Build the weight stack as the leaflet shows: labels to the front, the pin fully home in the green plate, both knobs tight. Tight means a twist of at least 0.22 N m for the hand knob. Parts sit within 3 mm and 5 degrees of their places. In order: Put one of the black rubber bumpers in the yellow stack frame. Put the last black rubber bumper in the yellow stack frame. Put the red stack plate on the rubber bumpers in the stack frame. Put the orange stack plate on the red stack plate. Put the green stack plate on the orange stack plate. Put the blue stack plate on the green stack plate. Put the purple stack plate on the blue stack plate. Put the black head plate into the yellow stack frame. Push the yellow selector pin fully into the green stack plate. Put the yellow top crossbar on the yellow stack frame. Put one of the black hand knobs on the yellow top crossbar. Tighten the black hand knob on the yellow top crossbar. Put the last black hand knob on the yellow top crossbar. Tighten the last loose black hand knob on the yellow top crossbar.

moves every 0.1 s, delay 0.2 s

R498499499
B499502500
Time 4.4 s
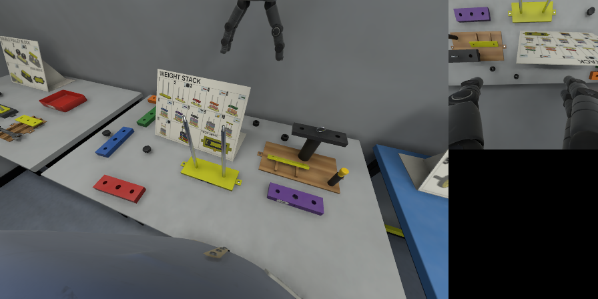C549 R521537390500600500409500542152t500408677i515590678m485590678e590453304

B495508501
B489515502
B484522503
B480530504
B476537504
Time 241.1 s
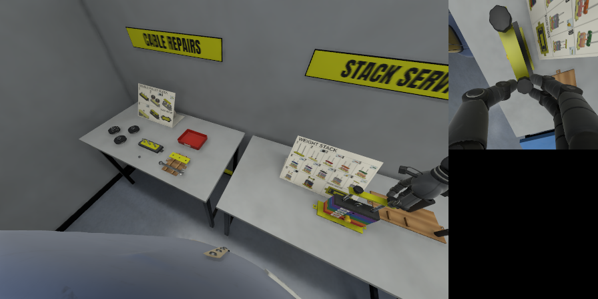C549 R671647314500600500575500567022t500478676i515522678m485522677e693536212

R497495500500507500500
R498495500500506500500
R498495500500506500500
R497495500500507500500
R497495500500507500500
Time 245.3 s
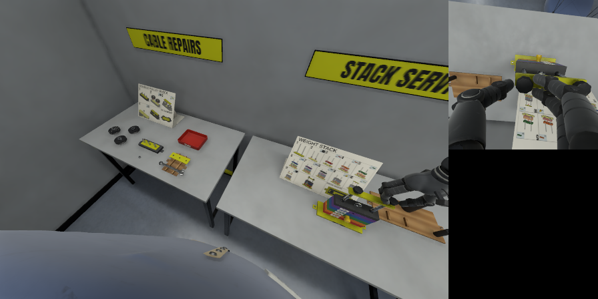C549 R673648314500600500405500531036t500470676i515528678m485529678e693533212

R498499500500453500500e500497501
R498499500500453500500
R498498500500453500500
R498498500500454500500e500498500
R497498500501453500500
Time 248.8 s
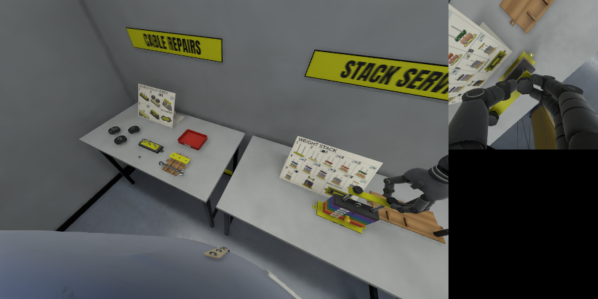C549 R672648315500600500514500401022t500478676i515522677m485523677e692530214

R498497499500546500500
R498497499500547500500e500504500
R498498500500547500500
R498498500500546500500
R498497499500547500500e500503500
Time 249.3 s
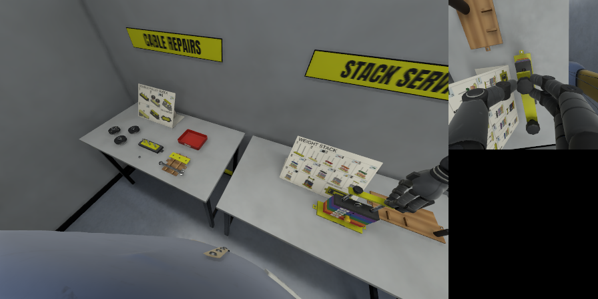C549 R673648315500600500430500428022t500478676i515522677m485522677e693532213

R497498500500547500500
R497498500500547500500
R497497500500547500500e500504500
R497498500500546500500
R497498500500547500500
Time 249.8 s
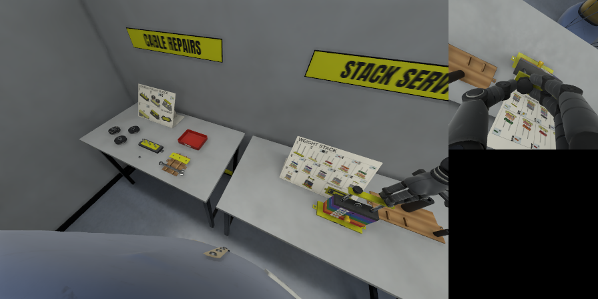C549 R673649314500600500401500511022t500478676i515521677m485522677e693535212

R497497500500547500500e500505500
R497498500500547500500
R497498500500547500500e500503499
R497497500500547500500
R497498501500546500500
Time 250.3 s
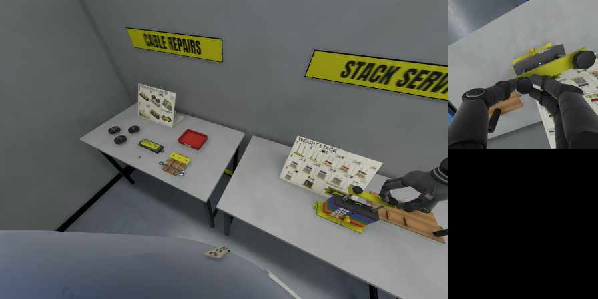C549 R673649314500600500448500585022t500477676i515521677m485522677e693537212

R497498501500547500500e500502500
R497498501500547499500
R497498501500547499500
R498498501500543500500
R498498500500528500500e501502497
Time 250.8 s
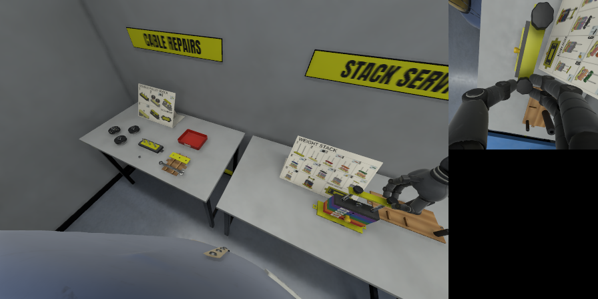C549 R672648314500600500536500593022t500477676i515521677m485522677e693537212

R498498500501513500500
R498498500501507500500
R498497500500507500500
R498498500500507500500
R498498500500506500500
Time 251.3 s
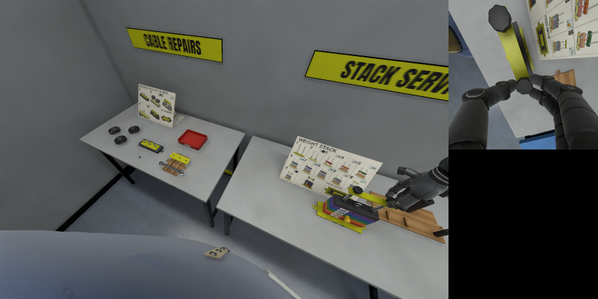C549 R672649314500600501575500567022t500477676i515521677m485522677e694539211

R498498500500506500500
R498498500500507500500
R498498500500507500500
R498498500500507500500
R498498500500507500500
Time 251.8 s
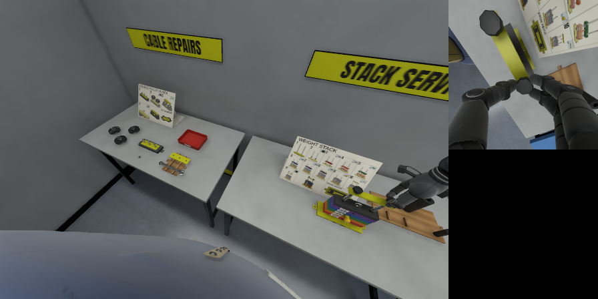C549 R672649314500600500583500556022t500477676i515521677m485522677e694539212

R498498500500507500500
R498498500500506500500
R497498501500504500500e501511498
R498498501500503500500e502524496
R498498500500502500500e502525495
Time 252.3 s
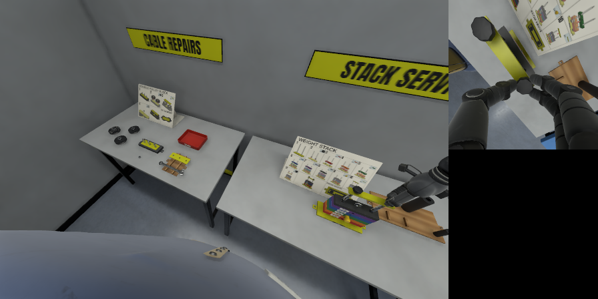C549 R672649314499600500589500545022t500477676i515521677m485522677e694540212

R498498500
hold
R498498500
hold
R498498500500499500500t500511496i500492498m500493498
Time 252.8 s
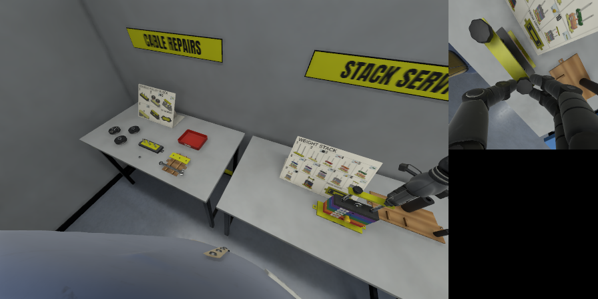C549 R672649314500600500591500542022t500477676i515521677m485522677e694547211

R498498500500497500500t500501500i500499500m500499500e501497497
R498498500501490500500t500499500i500501500m500501500e499490499
R499498499500478500500t500498500i500502500m500503500e499481501
R499498499500470500500t500497500i500503500m500504500e499478501
R499498499500467500500t500497500i500503500e499484501
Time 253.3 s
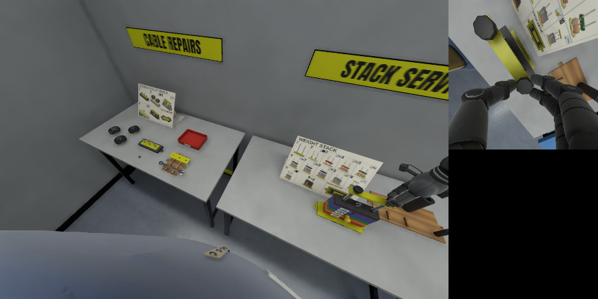C549 R672648314499600501585500552025t500476676i515523678m485524677e694544211

R499499498500466500500t500497500
R500499499501465500500i500503500
R500498499501461500500t500498500m500501500e500499497
R499498499500457500500i500502500
R499498500500455500500m500501500e500497500
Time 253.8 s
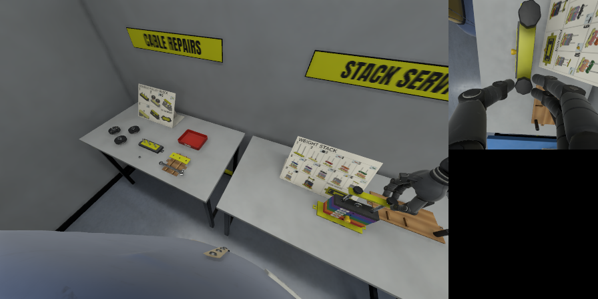C549 R672649314499600501534500594033t500471677i515527678m485527678e694538211

R499499500500455500500i500501500
R499498500500455500500
R499498500500455500500e500496500
R500498500501455500500
R499498500501454500500
